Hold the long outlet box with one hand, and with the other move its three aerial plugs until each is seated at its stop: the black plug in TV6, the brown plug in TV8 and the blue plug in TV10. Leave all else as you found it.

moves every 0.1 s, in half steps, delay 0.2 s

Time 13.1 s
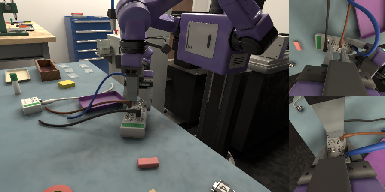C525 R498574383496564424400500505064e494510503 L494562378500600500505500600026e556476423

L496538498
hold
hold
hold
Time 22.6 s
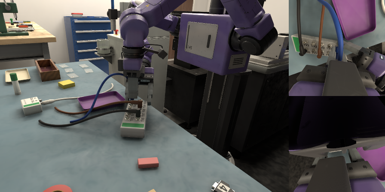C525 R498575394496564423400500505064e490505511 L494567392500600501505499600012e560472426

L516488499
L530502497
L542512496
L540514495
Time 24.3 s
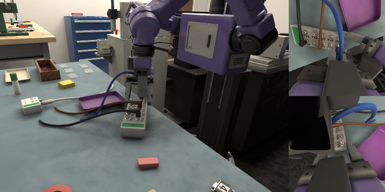C525 R498575394496564423400500505064e490506511 L502566392500600500505500600012e564468427

L498528498
hold
L498510498
L500502498
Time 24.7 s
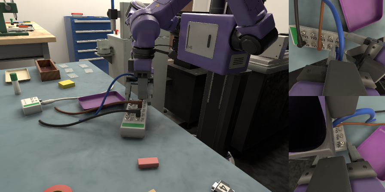C525 R498575394496564423400500505064e490506511 L502568392500600500505500600012e563469426

L500500498
hold
hold
hold
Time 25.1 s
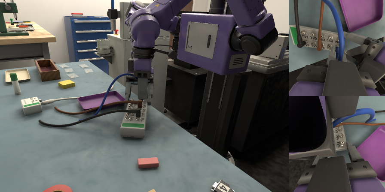C525 R498575394496564423400500505064e490506511 L502568392500600500505500600012e564469426

R500512500 L498502498
R500506500502500500500 L498504498
R500504500
R500504500502500500513 L498504498500500500514
hold
R500502500500500500500
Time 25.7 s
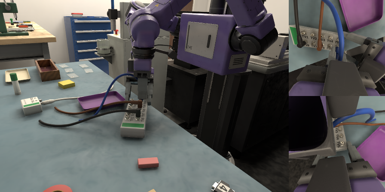C525 R498575394496564423400500505069e490505512 L502568392500600500505500600013e564469426

hold
R500500504 L502500502
R502488518 L502484500
R501474534 L508464499500500500508
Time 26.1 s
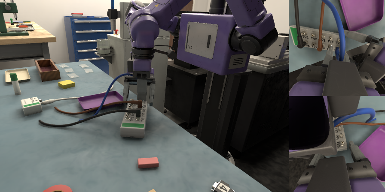C525 R498575394496564424400500505077e490505512 L502568392500600500505500600026e564469426

R502454552 L531448491
R506438566 L555440483500500500539e551462512
R506420572 L555434459
R506412572e499438582 L539430438500500500530
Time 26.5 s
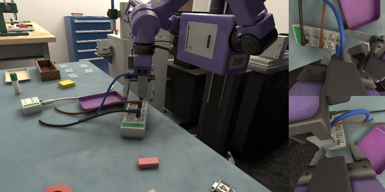C525 R498570399496564423400500505077e488500518 L504562391500600500505500600049e568465427

R505416564 L520436432
R504430552 L509448437
R503454534 L502466458
hold
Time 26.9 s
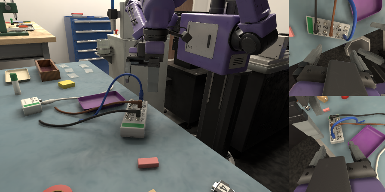C525 R499557410495564423400500506077e488491530 L510552383500600500506500600094e574462425

hold
hold
hold
hold
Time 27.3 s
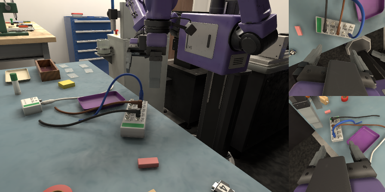C525 R499552413496564423400500505077e489489533 L510548379500600500506500600094e574462423

hold
hold
L502502502
L502502504
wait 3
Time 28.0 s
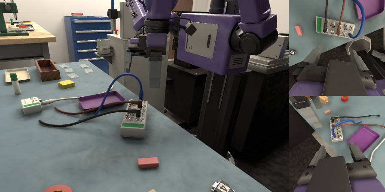C525 R499552413496564423400500505077e489489533 L510548379500600500505500600094e574462423

hold
hold
hold
hold
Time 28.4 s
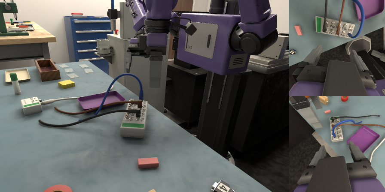C525 R499552413496564423400500505077e489489533 L511548379500600500505500600094e574462423

hold
hold
hold
hold
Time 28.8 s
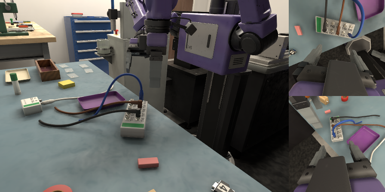C525 R499552413496564423400500505077e489489533 L511548379500600500505500600094e574462423

done
